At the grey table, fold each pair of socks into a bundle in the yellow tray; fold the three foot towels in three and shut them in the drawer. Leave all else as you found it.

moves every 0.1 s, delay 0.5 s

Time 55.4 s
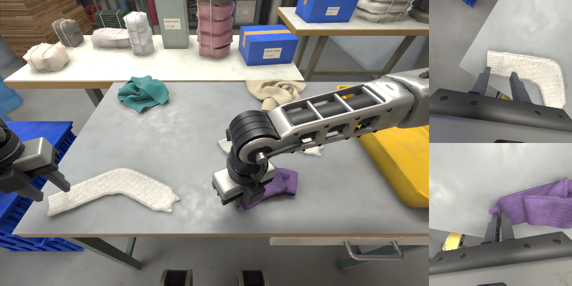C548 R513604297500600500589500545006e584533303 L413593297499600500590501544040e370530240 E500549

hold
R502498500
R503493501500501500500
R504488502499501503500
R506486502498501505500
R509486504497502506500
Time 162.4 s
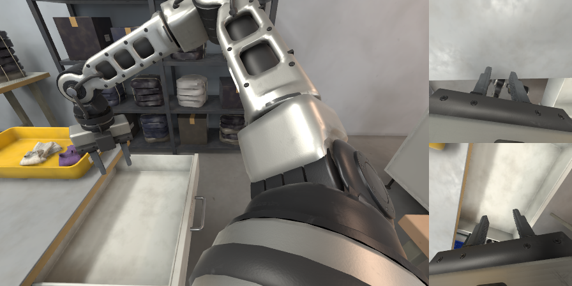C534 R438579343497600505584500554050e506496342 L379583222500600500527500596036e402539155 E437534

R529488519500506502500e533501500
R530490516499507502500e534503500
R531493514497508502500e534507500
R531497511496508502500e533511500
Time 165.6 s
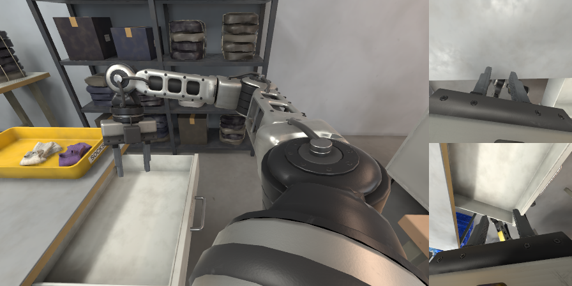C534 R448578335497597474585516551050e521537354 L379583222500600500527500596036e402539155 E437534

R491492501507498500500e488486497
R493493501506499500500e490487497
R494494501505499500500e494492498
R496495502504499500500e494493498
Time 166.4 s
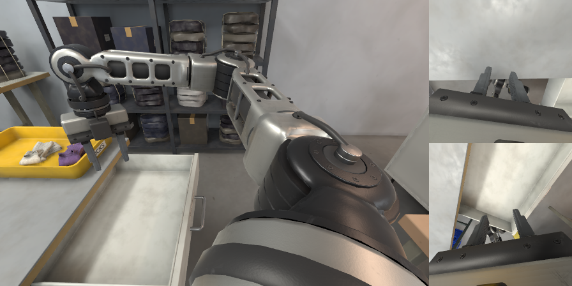C534 R439571335500600497580502560050e509526353 L379583222500600500527500596036e402539155 E437534

hold
hold
B500500504
B501500516
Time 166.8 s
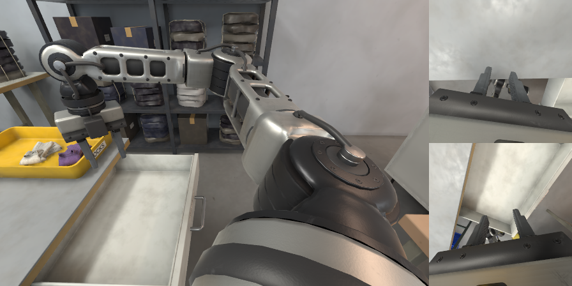C534 R438570335500600500580500560050e507524352 L379582222500600500527500596036e402539155 E437534

B501500531
R499500499 B502500546
L500500498 B502500557
R499500500 B502500565
R499500500 B503500569
B503500569
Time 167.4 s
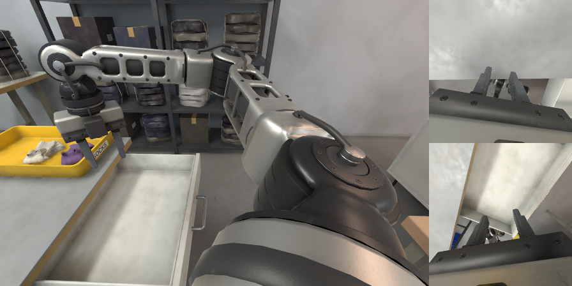C534 R438570335500600500580500560050e505524352 L379582222500600500527500596036e403539153 E437534

B502500565
B502500558
B502500547
B502500534
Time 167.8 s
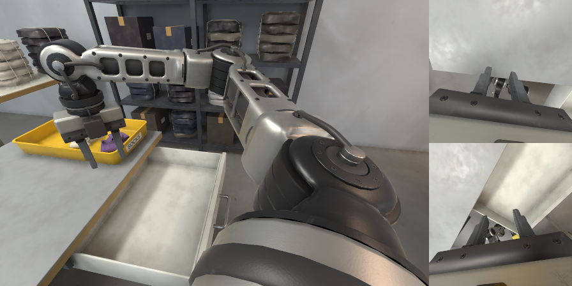C534 R437570335500600500580500560050e507524352 L379582222500600500527500596036e403539154 E437534

R501500500 L500500501 B501500519
B503501506
R501500501 L500500501 B512500500
B525500499
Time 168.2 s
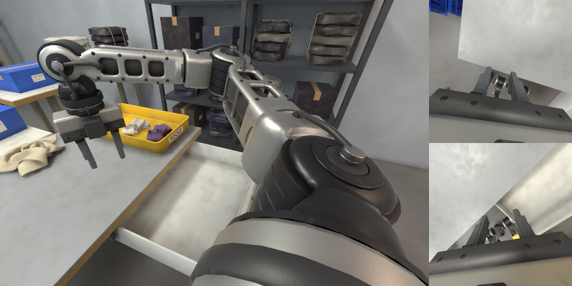C534 R437570335500600500580500560050e505524352 L379582222500600500527500596036e403539153 E437534

R499501502 B539500499
B550500500
B557500500
B559500500
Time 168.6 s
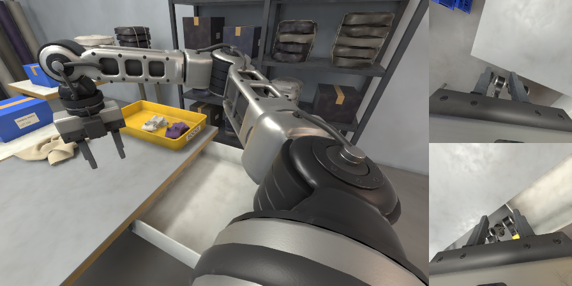C534 R437570335500600500580500560050e507524352 L379582222500600500527500596036e402539155 E437534

B558500500
B553500500
B545500500
L501499500 B533500500
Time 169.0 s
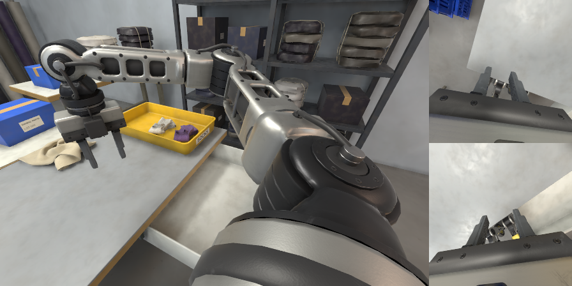C534 R438570336500600500580500560050e507525352 L379582222500600500527500596036e402539155 E437534

B520500500
hold
hold
hold
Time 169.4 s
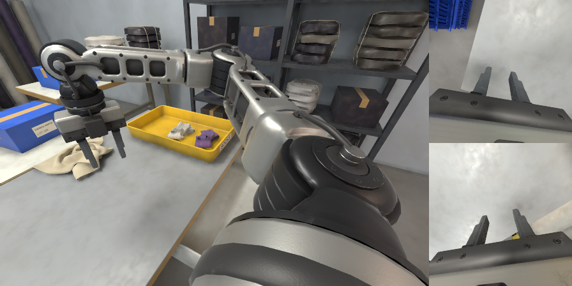C534 R438570336500600500580500560050e506524353 L379583222500600500527500596036e401539156 E437534

hold
hold
hold
hold
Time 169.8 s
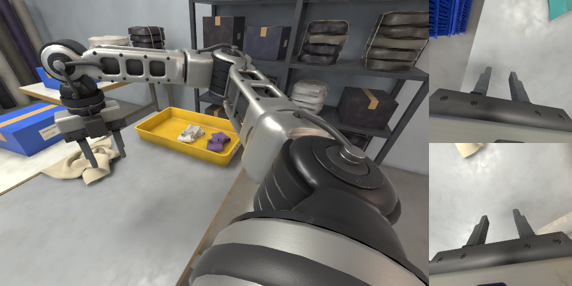C534 R438570336500600500580500560050e508524352 L379582222500600500527500596036e403539155 E437534

E510502
E533506
E565511
E598517
E624521
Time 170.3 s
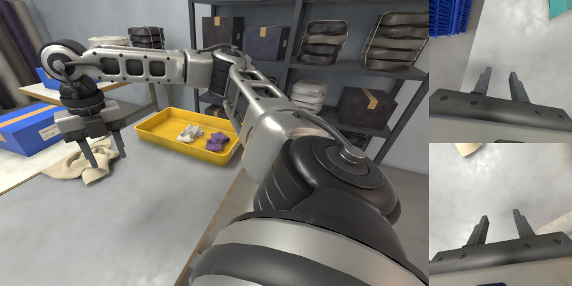C534 R438570336500600500580500560050e507525352 L379582222500600500527500596036e402539155 E437534

E640524
E644525
E636524
E616520
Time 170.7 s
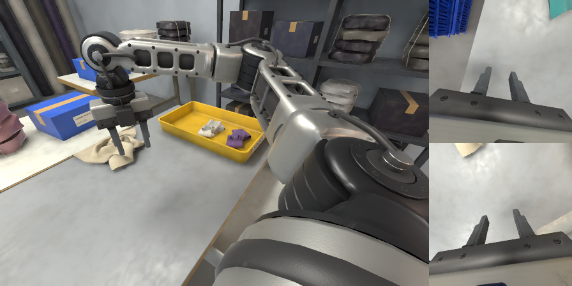C536 R463569347500600500591500540050e535524348 L381582250500600500549500587036e388538179 E450537

E587515
E552509
hold
hold
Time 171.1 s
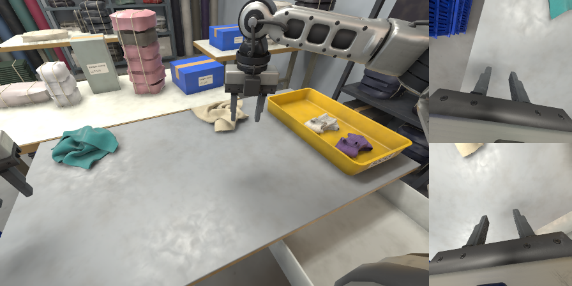C542 R538567348500600500598500481050e596522307 L414579315500600500590500544036e379536253 E485543

hold
hold
hold
hold
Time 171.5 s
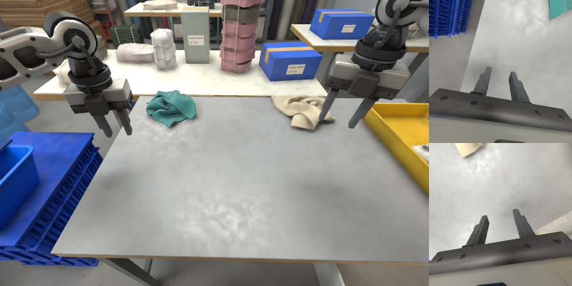C545 R570566332500600500588500452050e615521275 L443578338500600500599500515036e391535289 E502546

L507502511504502500504
L514504522508503501512
L519506531511505501500
L522506538514506501508
L525507541515506501500
L525506540515506501504
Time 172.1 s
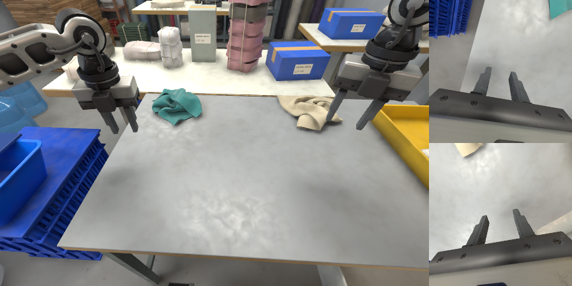C545 R571566331500600500588500452050e615521274 L444578339500600500599500514036e393535290 E503546

L520505533512505500500
L514503524509504500500
L507502512505502500500
hold
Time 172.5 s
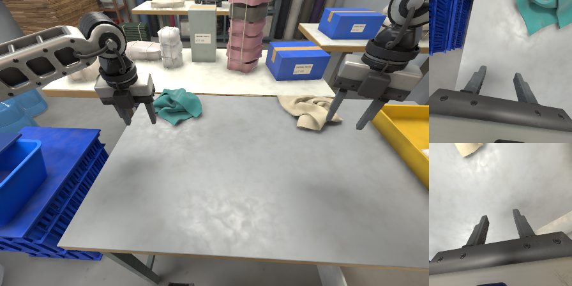C545 R571566331500600500588500452050e615521274 L453581353499598518600500506056e401536297 E503546

L500500501501500500500
hold
L500500500500499500497
L501502503500496500500
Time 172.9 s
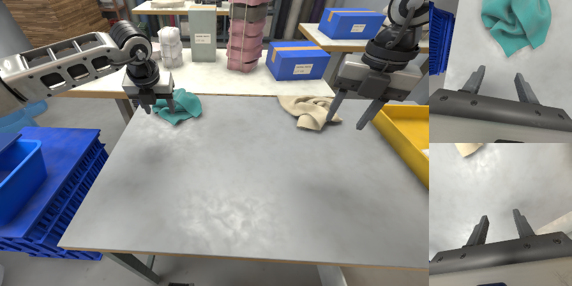C545 R571566331500600500588500452050e615521274 L461583366500594533600500499060e407538301 E503546

L503504506500492500496
L505506509499488500500
L506507511499486499496
L506507512499485499500
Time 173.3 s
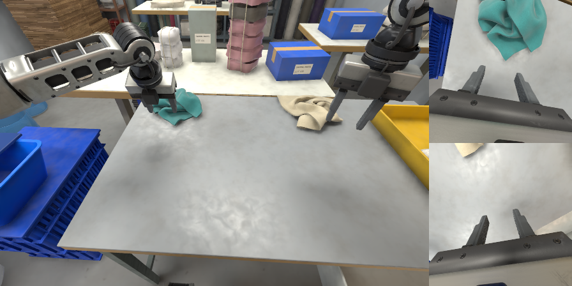C545 R571566331500600500588500452050e615521274 L461583366500594534600500499059e407538301 E503546

L506507512499484500495
L507508511499484500500
L506508511499485499496
L505509510499485500500
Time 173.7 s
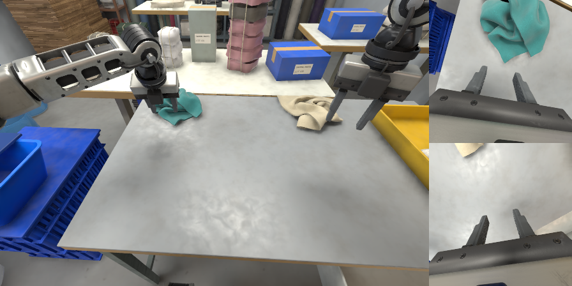C545 R571566331500600500588500452050e615521274 L463585369496594533599500513049e413538304 E503546

L504510510500485500496
L503511508500485500500
L502513507499485499500
L500519506499490499500
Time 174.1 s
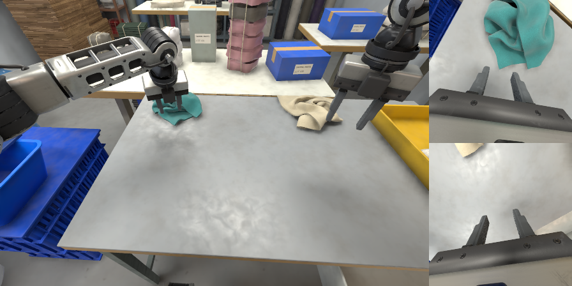C545 R571566331500600500588500452050e615521274 L465589375489595529593500537040e422539307 E503546

L498524505500496500500
L497521504
L499515502
L500508501
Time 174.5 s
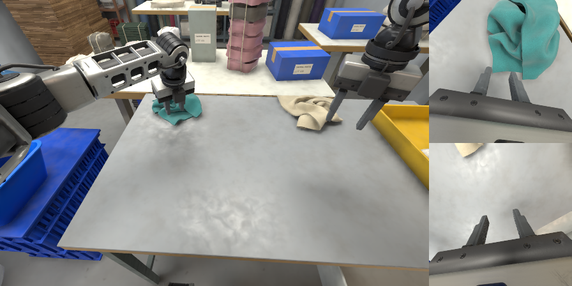C545 R571566331500600500588500452050e615521274 L467593378483595525582500557036e432541309 E503546

hold
hold
hold
hold
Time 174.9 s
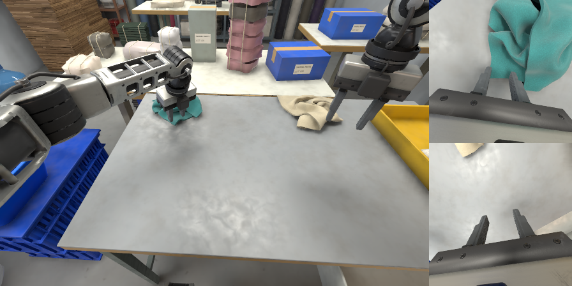C545 R571566331500600500588500452050e615520274 L466602381481596523578500563036e435544309 E503546

L499501500
hold
L500501500
L500501500
L500502501
hold
L501501501500500500490
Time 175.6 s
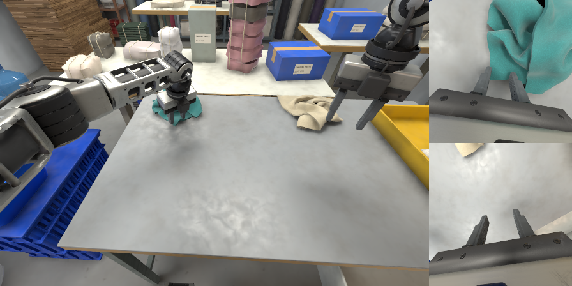C545 R571566331500600500588500452050e615521274 L466604381482595523578500562036e435545309 E503546

L502501502500500500490
L503502503500500500490
L503502503500500500492
L503502502500500500490
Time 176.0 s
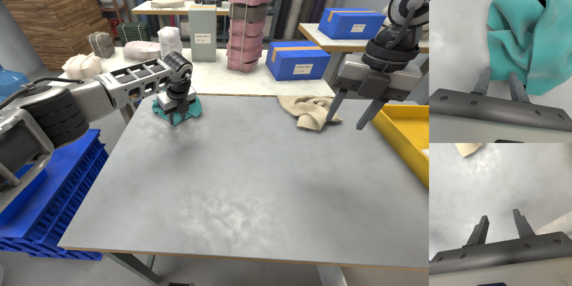C545 R571566331500600500588500452050e615521274 L466604381481595523578500562036e435545309 E503546

L503502502500500500494
L503502503500500500492
L503503503
L503503502500500500495
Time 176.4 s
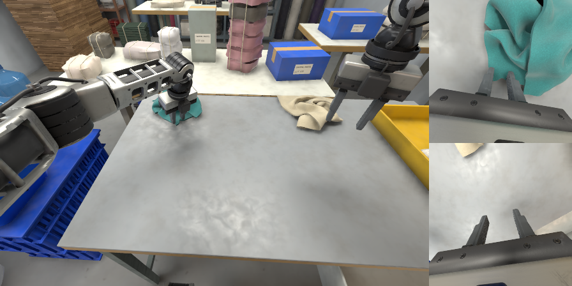C545 R571566331500600500588500452050e615521274 L467604382482595523578500562019e437545309 E503546

hold
L501503501
hold
hold
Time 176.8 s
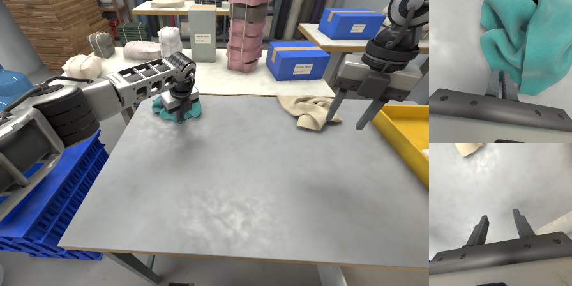C545 R571566331500600500588500452050e615521274 L468605383481595523578500562008e440545310 E503546

hold
L502496496
L504489492
L502484485498502499500
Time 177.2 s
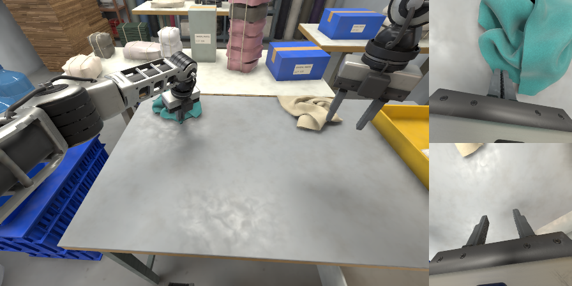C545 R571566331500600500588500452050e615521274 L469605384481595524578500562003e441545310 E503546

L500482478497504498500
L498485473497505498500
L497488471497505498500
L497490470497505498500
L497492469497505499500
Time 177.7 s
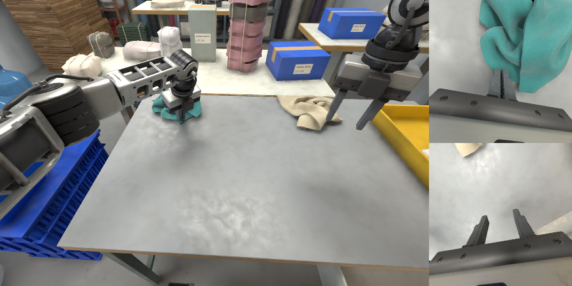C545 R571566331500600500588500452050e615521274 L470601381482595523578500562003e436543310 E503546

L497494469497505499500
L497494469497505498500
L497494469496505498500
L498494469497506499500
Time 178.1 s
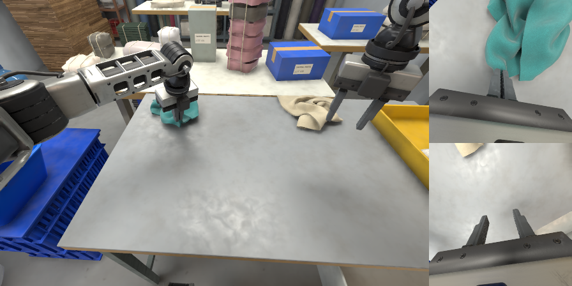C545 R571566331500600500588500452050e615521274 L469595369486597521583500556003e423542307 E503546

L499495469497506499500
L498495469497505499500
L498495469497505499500
L498496469497505499500
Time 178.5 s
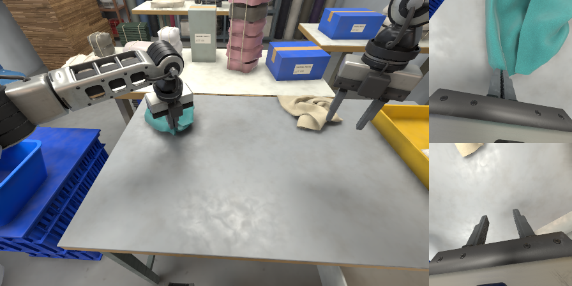C545 R571566331500600500588500452050e615521274 L468592357489598519587500550003e415542304 E503546

L499497469497505499500
L499496469497505499500
L498496468497505499500
L498496470497505499500
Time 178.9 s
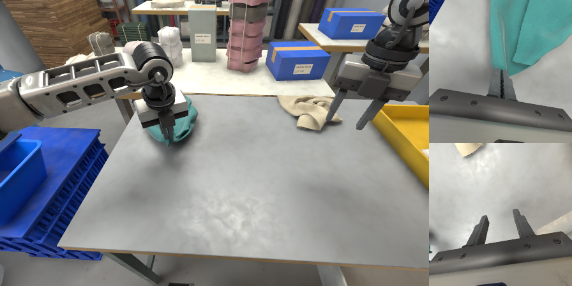C545 R571566331500600500588500452050e615521274 L467590342493599516591500542003e406542300 E503546

L499497476497505499500
L500498483
L500499490
L500500497500501500500
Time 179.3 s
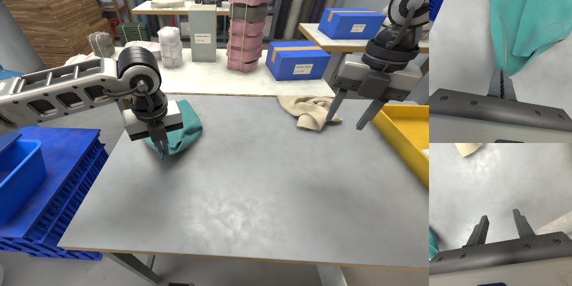C545 R571566331500600500588500452050e615521274 L466588328496599512594500535003e401542296 E503546

hold
hold
hold
L502488504
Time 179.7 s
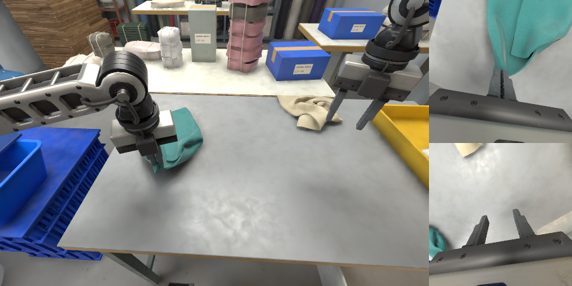C545 R571566331500600500588500452050e615521274 L466587319497599510595500530003e399542294 E503546

L504476507502500501500
L505466510503500501500e509480509
L506460513503500501500e508466509
L507457514503500501500e511459508
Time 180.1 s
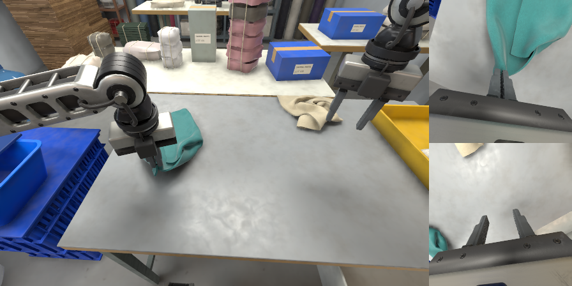C545 R571566331500600500588500452050e615521274 L466587318497599510596500529003e398542294 E503546

L507456513503500502500e510458505
L507456512504500501500e512458502
L507456511504501501500e511460499
L507456510504501501500e512460496
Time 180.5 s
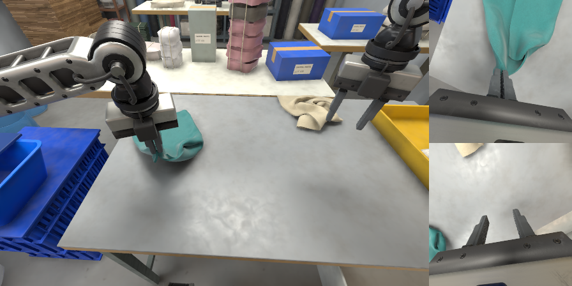C545 R571566331500600500588500452050e615521274 L468573323496599513596500529003e402532298 E503546

L508455509504500501500e514464496
L508455508504500501500e514465494
L508456507504500501500e515462490
L508455507505500501500e516463488
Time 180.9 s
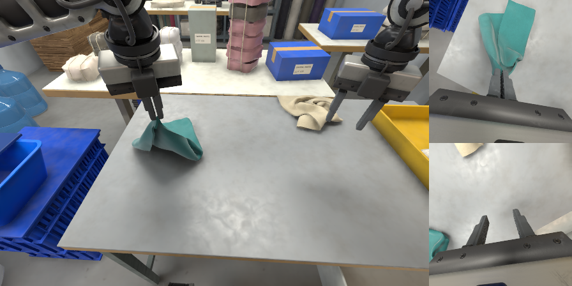C545 R571566331500600500588500452050e615521274 L471554328494598519596500529003e406514299 E503546

L508455506505500502500e517465486
L507455506504500502500e519469487
L507457506504500501500e519471486
L506465505503500501500e516477488
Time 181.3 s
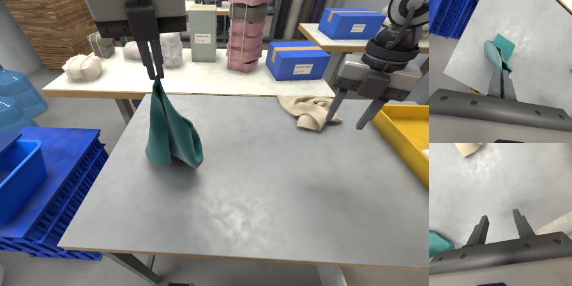C545 R571566331500600500588500452050e615521274 L474534332492597524596500529003e412498296 E503546

L505475504503501501500e513484490
L502487503e507492494
hold
L500500500
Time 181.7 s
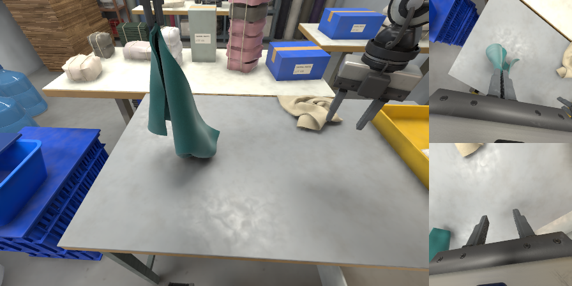C545 R571566331500600500588500452050e615521274 L478514334490595530596500529003e420484290 E503546

hold
hold
hold
hold
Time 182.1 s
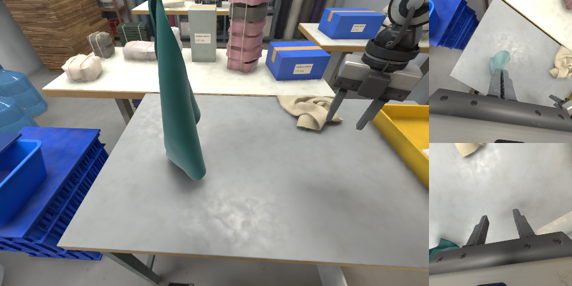C545 R571566331500600500588500452050e615521274 L479507336490594533596501529003e424479287 E503546

hold
hold
hold
hold
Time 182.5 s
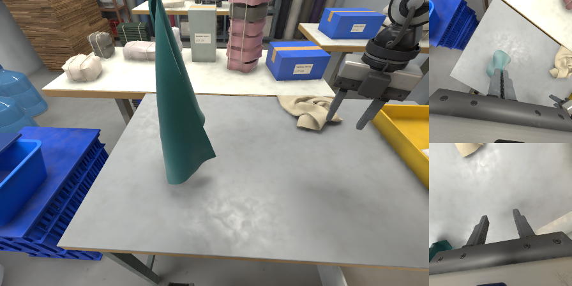C545 R571566331500600500588500452050e615520274 L479507336490594533596501529003e424479287 E503546

hold
hold
hold
hold
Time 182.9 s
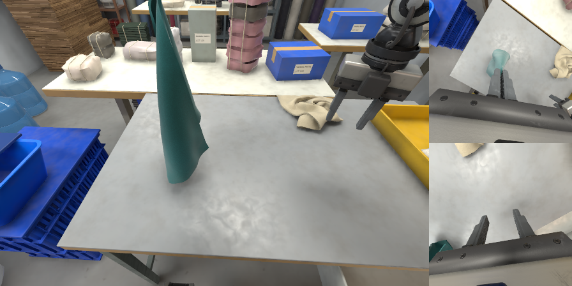C545 R571566331500600500588500452050e615520274 L479507336490594533596501529003e424479287 E503546

hold
R495499500498503502500 L500498500
R489498500497506505500 L500496500
R483498501495508508500 L500495500
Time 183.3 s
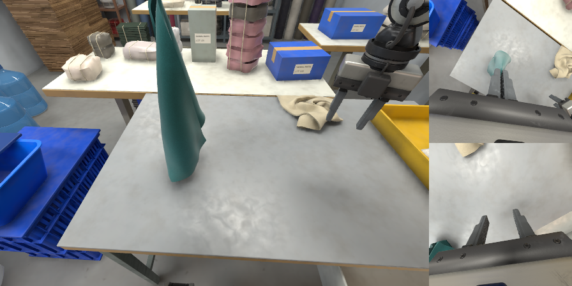C545 R571566331500600500588500452050e615520274 L479507336490594533596501529003e424479287 E503546

R480497501494509509503 L500495499
R479497501494510509500 L500494500
R479496501494510510500 L500494500e503494495
R479496502493510510500 L500494500
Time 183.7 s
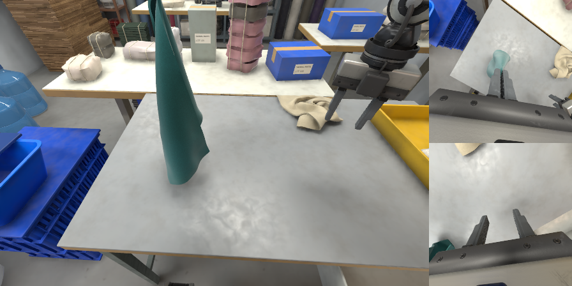C545 R570566331497600498586501449050e615520275 L479507336490594533596501529003e424479287 E503546

R479496502493510510500 L500494500
R479497502494511510500 L500495500
R479496502494511509500 L500495499
R479495502494510509503 L500494499
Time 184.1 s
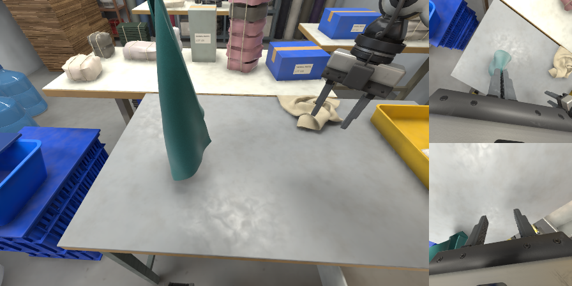C545 R560564332481598490576508435053e612521279 L479504335490594533596500529003e425478286 E503546

R479496502494510510500 L500494500e503495495
R480496502494510510500 L501494500e503494495
R480495502493510510500 L500494500
R479496503493510510500 L499495500500499499500
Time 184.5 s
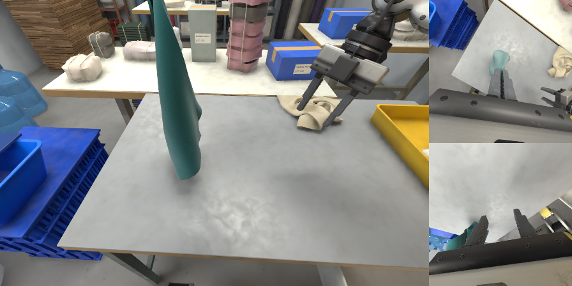C545 R552563332467593485565511425053e610523281 L479502335490594533596501529003e426477285 E503546

R479496503494510510500 L500495500
R479495503494511510500 L500494500500500500500
R479495503494511509503 L500494500
R480495503494510509500e499503501 L500494500
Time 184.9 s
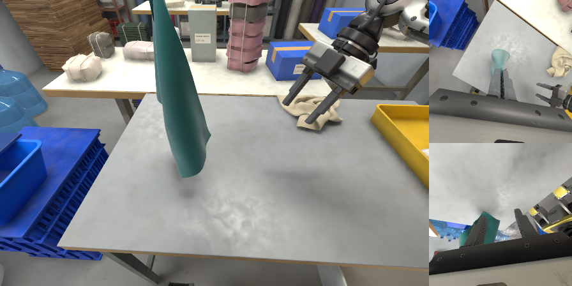C545 R543561333452586483551512415056e608525283 L479499335490594533596501529003e427475284 E503546

R480495503494510510504e500503500 L500494499e504495495
R480495503494510510500 L500494499e503495494
R481495503494510509500 L500494500
R484496503495508508500 L500496501
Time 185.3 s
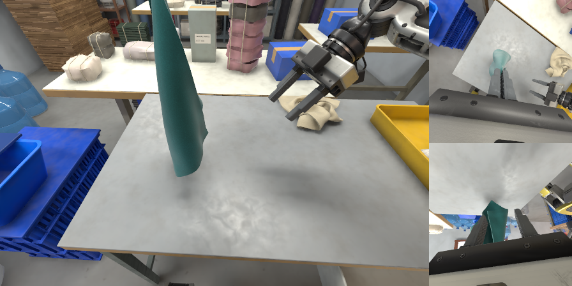C545 R534559335437576484534509407056e608528284 L479497335490594533596500529003e428475283 E503546

R489498502496506506500 L500497500
R494498501
hold
hold
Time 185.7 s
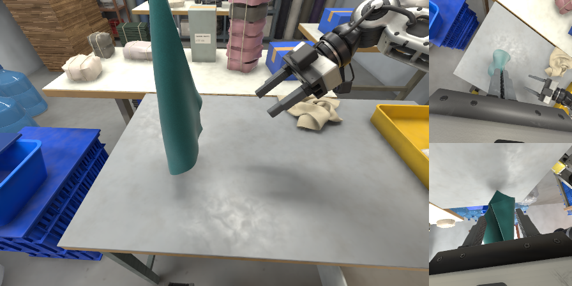C545 R524556336423563488517503402060e607530284 L479494335490594533596500529003e429473282 E503546

hold
hold
hold
hold
